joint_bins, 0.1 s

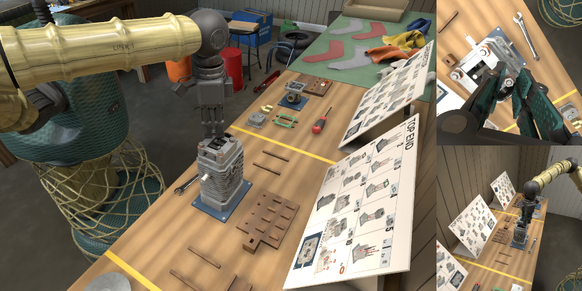R joints 138 41 57 107 -57 -83 32, 670 -176 236, 0 0 -100, -36 93 0, 21. Torso joints 465. Base. Camera 877 -678 655, -27 70 -66, 94 33 -4

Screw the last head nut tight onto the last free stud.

124 130 134 128 125 125 88 48 128 128 128 128
